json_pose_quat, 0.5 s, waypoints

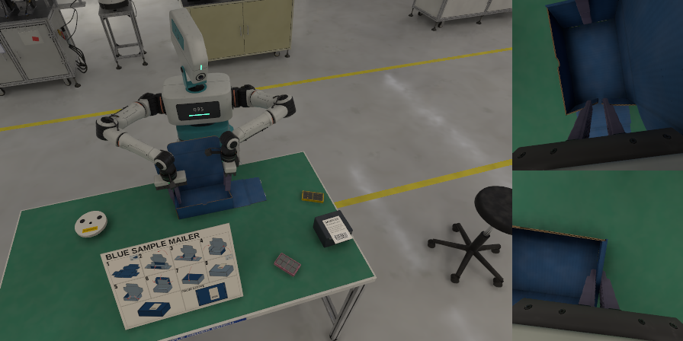R 496 -132 33, 0 0 -100, 12 -99 0, 9. L 472 101 77, 5 -12 -99, -99 -10 -4, 26. Base. Camera 1448 127 1182, -69 8 -72, 12 99 -1
{"right": {"position": [0.496, -0.132, 0.033], "rotation": [0.001, 0.998, 0.060, 0.001], "gripper": 0.009}, "left": {"position": [0.472, 0.101, 0.077], "rotation": [0.027, 0.741, -0.668, 0.057], "gripper": 0.026}, "base": [0.000, 0.000, 0.000]}

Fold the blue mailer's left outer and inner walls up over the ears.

{"right": {"position": [0.498, -0.133, 0.011], "rotation": [0.002, 0.998, 0.059, -0.001], "gripper": 0.008}, "left": {"position": [0.470, 0.105, 0.072], "rotation": [0.034, 0.742, -0.668, 0.038], "gripper": 0.028}}
